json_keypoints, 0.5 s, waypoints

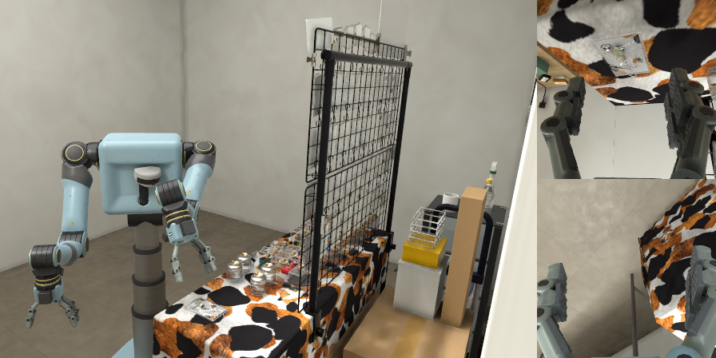R 512 -241 846, -2 0 -100, 0 100 0, 104. L 720 178 1092, 48 26 -83, -47 88 1, 76. Camera 1693 143 1617, -94 21 -26, 21 98 4
{"right": {"points": [514.6, -240.8, 965.7, 512.3, -303.3, 846.0, 512.3, -179.3, 845.5]}, "left": {"points": [661.8, 146.8, 1191.7, 697.4, 220.8, 1091.8, 742.4, 136.0, 1091.2]}}

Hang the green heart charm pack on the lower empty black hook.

{"right": {"points": [514.4, -240.6, 965.9, 512.0, -303.0, 846.2, 512.0, -179.0, 845.7]}, "left": {"points": [666.0, 143.9, 1179.0, 697.2, 217.8, 1077.6, 746.5, 135.5, 1078.3]}}
